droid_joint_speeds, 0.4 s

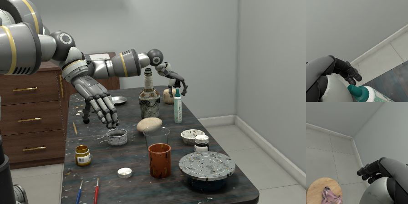R joints 100 23 -96 101 -125 79 -97, 598 7 1060, 0 0 -100, 100 0 0, 81, tips 13 -10 103, 18 89 104, 3 90 105, -11 90 102, -24 88 86. L joints 4 47 41 69 27 -64 16, 372 751 885, 0 0 -100, -53 -85 0, 45, tips 12 -11 105, 20 -68 105, 5 -68 105, -8 -34 56, -18 -33 50. Torso joints 272. Camera 1202 -620 1384, -55 78 -31, 82 56 -4

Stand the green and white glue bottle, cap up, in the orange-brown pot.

[0.00, 0.00, 0.00, 0.00, 0.00, 0.00, 0.00, 0.00, 0.000, 0.000, 0.000, 0.000, 0.000, 0.000, 0.000, 0.000, 0.000, 0.000, 0.000, 0.000, 0.000, 0.000, 0.000, 0.02, -0.04, -0.04, -0.10, -0.02, 0.11, -0.02, 0.42, 0.000, 0.000, 0.000, 0.000, 0.000, 0.000, 0.000, 0.000, 0.000, 0.000, 0.000, 0.000, 0.000, 0.000, 0.000, 0.000]
